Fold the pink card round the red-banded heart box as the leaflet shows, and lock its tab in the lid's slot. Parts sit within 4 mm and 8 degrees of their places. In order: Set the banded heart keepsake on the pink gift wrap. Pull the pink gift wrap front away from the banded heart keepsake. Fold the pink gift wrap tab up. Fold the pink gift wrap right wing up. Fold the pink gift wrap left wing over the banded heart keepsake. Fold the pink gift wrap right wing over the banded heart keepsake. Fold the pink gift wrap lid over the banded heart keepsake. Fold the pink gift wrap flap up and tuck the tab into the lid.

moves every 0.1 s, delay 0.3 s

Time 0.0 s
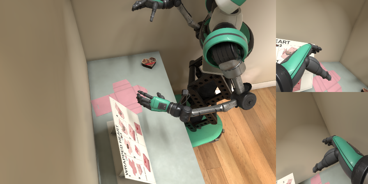C556 R504706518446529421417463543096t515488623i521606624m504606625r487607622l472604602e606766554 L511755417457543580588541525096t515512623i521394624m504394625r487393622l472396602e632753409

hold
B499502501
B497506505
B495513511
B492519517
B489525522
B487531527
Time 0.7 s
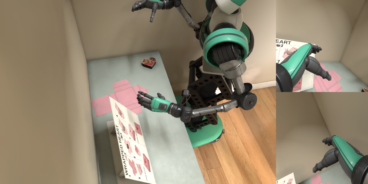C556 R504706515447528420417463542096t515488623i521606624m504606625r487607622l472604602e605766552 L513755414456543579587541526096t515512623i521394624m504394625r487393622l472396602e634753406

B485536531
B483539534
B481541536
B480543538
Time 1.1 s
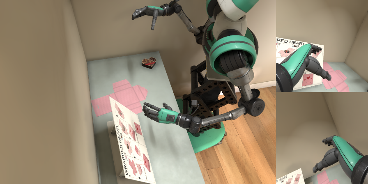C556 R505706494453529416414463535096t515488623i521606624m504606625r487607622l472604602e603766538 L522755393450543575585541533096t515512623i521394624m504394625r487393622l472396602e643753396

B480544539
B480545538
B481543537
B482541535
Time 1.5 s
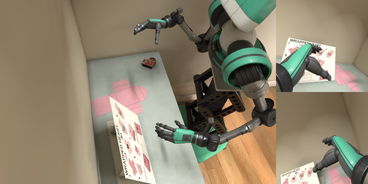C556 R510706464463529412411463526096t515488623i521606624m504606625r487607622l472604602e603766519 L537755366443543570581541542096t515512623i521394624m504394625r487393622l472396602e657753381

B484537533
B485533529
B488528524
B491523519
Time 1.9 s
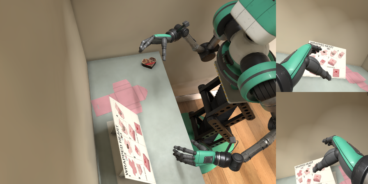C556 R518706435472529409409463517096t515488623i521606624m504606625r487607622l472604602e604766500 L554756341436543564577541550096t515512623i521394624m504394625r487393622l472396602e672753368

B493516514
B496509509
hold
hold
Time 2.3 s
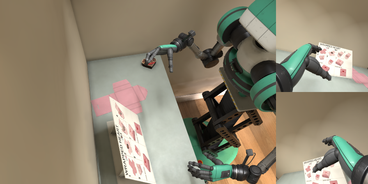C556 R523706419477529407408463511096t515488623i521606624m504606625r487607622l472604602e606766489 L565756327432543560573541554096t515512623i521394624m504394625r487393622l472396602e681753362

hold
hold
hold
hold
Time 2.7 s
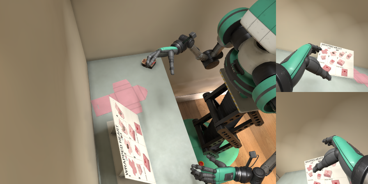C556 R523706419478529407408463511096t515488623i521606624m504606625r487607622l472604602e606766488 L566755327432543559573541554096t515512623i521394624m504394625r487393622l472396602e682753362

R500503500e500503501 L500503500e497506503
R499510501e499510502 L499510501e493515507
R499519501e499518502 L499518501e491524510
R499526500e500523503 L500525500e490528510
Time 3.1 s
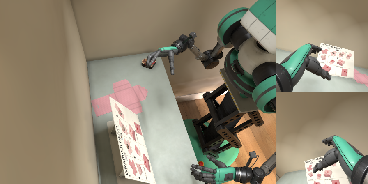C556 R524706418477529407408463511096t515488623i521606624m504606625r487607622l472604602e606766489 L566756326432543559573541554096t515512623i521394624m504394625r487393622l472396602e682754362

R499528499e502525503 L500528499e491529509
R500526499e500524502 L500526499e492527507
R500523500e498524501 L500523500e494525506
R500522501500500499500e497523501 L500521500e495524505
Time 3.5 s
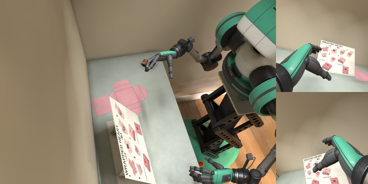C556 R523716419478529407408463511096t515488623i521606624m504606625r487607622l472604602e607775490 L566766327432543559573541555096t515512623i521394624m504394625r487393622l472396602e678764366

R499521501e496523501 L500520501e495523505
R498522500e496522501 L500520501e495523505
R496525499500500499500e496523500 L500519500e494523504
R496522499e493523498 L500514499e494523503
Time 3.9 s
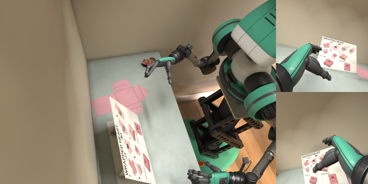C556 R523726419478529407407464511096t515488623i521606624m504606625r487607622l472604602e606784491 L566775327432543559573541555096t515512623i521394624m504394625r487393622l472396602e675774369

R498513499500500499500e494515497 L500507500e495516503
Le497507502
hold
hold
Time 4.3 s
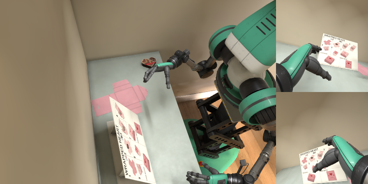C556 R522735418478530407407465511096t515488623i521606624m504606625r487607622l472604602e604793490 L566781327432543559573541555096t515512623i521394624m504394625r487393622l472396602e673783370

hold
hold
hold
Ri501500500r500487501l500497502 L500500500
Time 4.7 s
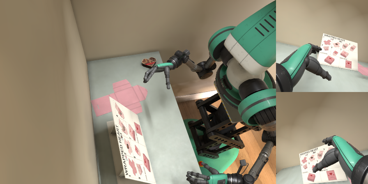C556 R522734418478529407407465511096t515488623i521606624m504606625r487607622l472604602e604793490 L566781327432543559573541555096t515512623i521394624m504394625r487393622l472396602e673783371

Ri502500500m501500500r500460494l502476507
Rm502500500r502439468l506444494
Ri502500500m502500500r503449451l507439465
Rr502475453l504461454
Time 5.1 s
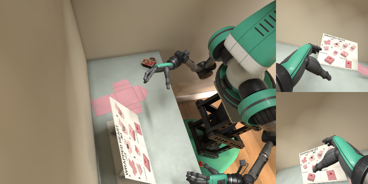C556 R522735418478529407407465511096t515488623i522605624m504606625r487590622l472598606e604793490 L566781327432543559573541555096t515512623i521394624m504394625r487393622l472396602e673783371

Rr501495474l501490464
Rl500501488
Rl501500497
Rr500500499l501500498 Lm500503500
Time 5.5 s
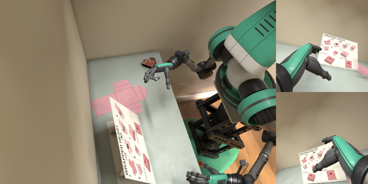C556 R522735418478529407407465511096t515488623i524605624m506606625r490540569l478538565e604793490 L566781327432543559573541555096t515512623i521394624m504394625r487393622l472396602e673783370

Li498500500m500520498r500513502l500503502
Li496500500m500547483r501546492l502524507
Rl500501499 Li495500500m502556459r502561468l506556494
Lm502540454r502550450l507561465
Li498500500m502516467r501520456l504539454
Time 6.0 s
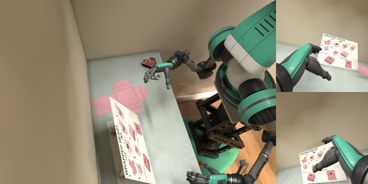C556 R522735418478529407407465511096t515488623i524605624m506606625r490540566l479538560e604793490 L566781327432543559573541555096t515512623i520394624m504407624r488401623l472398603e673783370

Lr501504475l501510464
Lm500500496l500499488
R499500501 Lt500499500i500501500r501501496l501499495
R487501511503506503500e495496514 L490500511501501495500t500494501i500507501e511492487
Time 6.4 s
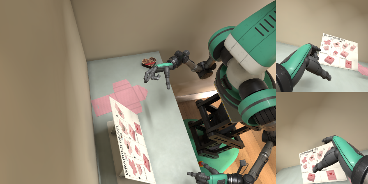C556 R522735418478529407407465511096t515488623i524605624m506606625r490540566l479539560e604793490 L566781327432543559573541555071t515512623i516396624m506456577r489459572l478463569e673783371

R471502526508515508500e494496517 L477501528504503488500t500488501i500511501r500500499e525480464
R461504538511522510500e496497509 L469502541505505484500t500486501i499514498e523477452
R460506542512524510500e500501499 L469503545504505484500t500487496i500513493
R463508545513524507500e501501495 L470502545502504485500t500492495i500507495
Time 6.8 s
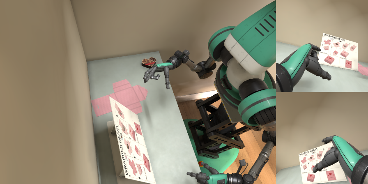C556 R518735421472531409409462515096t515488623i524605624m506606625r490540566l479539560e602792494 L564781330435545561576537554066t515508624i516400625m506456575r490460566l479461560e678780364

R466510547514523505500 L472502545501504486500t500495493i500503495
R471512550514523502500 L473501546500504487500t500495501i500504501m500500499r500500499l500500499e470514481
R475514552514523499500 L475502547499505488500t499501500i500500499r499500500e463519487
R480517554514523495500 L475501547497505489500t500500498r499500500e458520491
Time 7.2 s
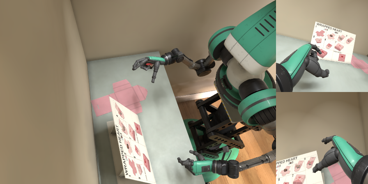C556 R502738440441541430422447534096t515488623i524605624m506606625r490540566l479539560e602792494 L552783348450555567585517550043t515493620i515414619m506456575r490460566l479461560e676777348

R484519554515522493500 L476501547495505489500t499501496r500500501
R490522554515520490500 L477501548494504490500t500500497m500500501
R495526554515519487500 L478502548493504492500
R500529553515517485500e499499504 L477501548492504494500
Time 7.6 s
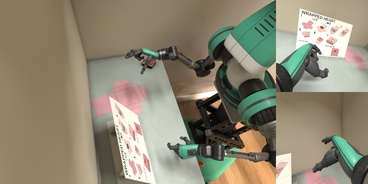C556 R492744463425553460433441546096t515488623i524605624m506606625r490540566l479539560e601792494 L542784368465564569590503543041t515492619i515415618m506456574r489460566l479461559e659785344

R503531551514515483500e499499506 L477501548490504495500
R508535547513513480500e500497511 L477502549488503497500
R512536545513512478500 L478502549487503499500
R517539541512510476500 L478502550486502501500
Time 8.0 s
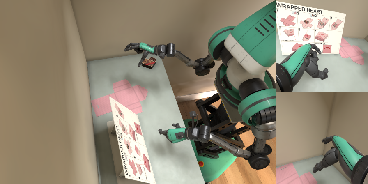C556 R490755486431572491435443551096t515488623i524605624m506606625r490540566l479539560e601791496 L533785388476574563592497538041t515492617i515415618m506456575r490460566l479461559e638791347

R520541537510507475500 L478502550485502504500e456497518
R523542533509504474500 L478503550484501508500e454491505
R525543529508502473500 L480504549483500511500e453485499
R527543524507501472500 L482505547483499514500e461487508
